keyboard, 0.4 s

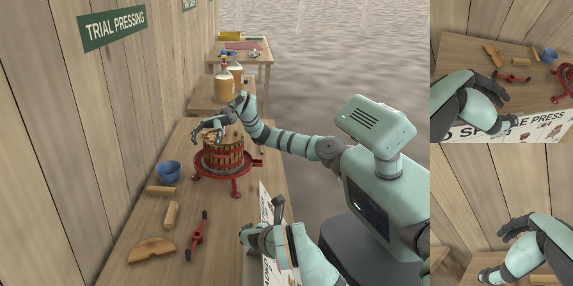R -37 428 784, -20 46 -86, -97 3 24, 55, tips 13 5 104, 20 73 105, 5 73 105. L 97 530 520, 31 45 84, 88 -47 -7, 22, tips 13 -21 104, 20 -55 105, 5 -56 105. Base. Camera 816, -1 48 87, 100 2 0

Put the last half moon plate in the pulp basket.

R> a2 f40 s67 i10 e7 l5 L> a8 r47 s35 i2 q10 j8 z13 thumb 0 -1 0
